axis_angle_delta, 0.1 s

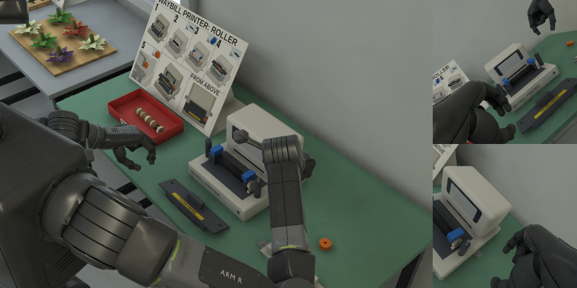R 498 -261 156, 2 10 -99, 100 7 2, 28, tips 15 17 124, 15 76 125, 7 44 74, -10 40 66, -21 39 59. L 377 70 129, 25 -24 -94, -83 44 -34, 20, tips 16 -31 123, 23 -67 125, 6 -67 125, -10 -40 65, -21 -40 59. Base. Camera -304 -647 1052, 61 44 -66, 58 -81 -1

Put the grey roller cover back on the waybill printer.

right position: 0.0 -2.5 -0.5; rotation: -0.08 -0.06 0.99 9.7; gripper: 2.8; thumb: 0.0 0.0 0.0; index: 0.0 0.0 0.0; middle: 0.0 0.0 -0.1; ring: 0.0 0.0 0.0; little: 0.0 0.0 0.0
left position: 0.3 -3.9 -1.5; rotation: 0.43 0.73 0.53 3.0; gripper: 2.8; thumb: -0.1 0.6 0.1; index: 0.0 -0.1 0.0; middle: 0.0 -0.1 0.0; ring: 0.0 0.0 0.1; little: 0.0 0.0 0.1
base: 0.0 0.0 0.0
